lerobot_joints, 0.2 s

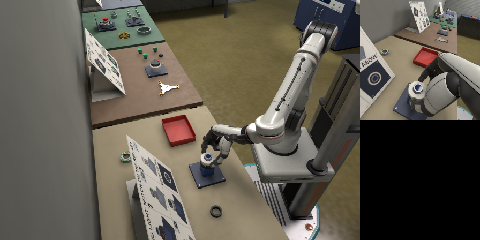R joints -53 -12 130 -72 84 126, 438 201 113, 40 16 -90, 37 -93 0, 31, tips 21 31 176, 22 105 178, 9 62 99, -14 57 88, -30 57 80. Torso joints 405. Base. Camera 553 853 904, 0 -74 -67, -100 2 -2
{"j1.pos": -53.2, "j2.pos": -11.8, "j3.pos": 130.2, "j4.pos": -71.7, "j5.pos": 84.4, "j6.pos": 125.9, "grip.pos": 23, "thumb_x.pos": 21.4, "thumb_y.pos": 30.7, "thumb_z.pos": 176.2, "index_x.pos": 21.7, "index_y.pos": 104.7, "index_z.pos": 178.3, "middle_x.pos": 8.9, "middle_y.pos": 61.7, "middle_z.pos": 98.6, "ring_x.pos": -13.9, "ring_y.pos": 57.3, "ring_z.pos": 88.4, "little_x.pos": -29.7, "little_y.pos": 56.8, "little_z.pos": 79.5, "t1.pos": 405.0, "forward.pos": 0.0, "left.pos": 0.0, "turn_left.pos": 0.0}

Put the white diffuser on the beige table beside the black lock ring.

{"j1.pos": -53.3, "j2.pos": -12.4, "j3.pos": 129.4, "j4.pos": -71.8, "j5.pos": 85.6, "j6.pos": 124.5, "grip.pos": 12, "thumb_x.pos": 21.6, "thumb_y.pos": 36.0, "thumb_z.pos": 175.5, "index_x.pos": 22.5, "index_y.pos": 96.7, "index_z.pos": 177.3, "middle_x.pos": 8.9, "middle_y.pos": 61.7, "middle_z.pos": 94.6, "ring_x.pos": -13.9, "ring_y.pos": 57.7, "ring_z.pos": 84.4, "little_x.pos": -29.3, "little_y.pos": 57.7, "little_z.pos": 76.6, "t1.pos": 405.1, "forward.pos": -0.1, "left.pos": -0.1, "turn_left.pos": 0.0}
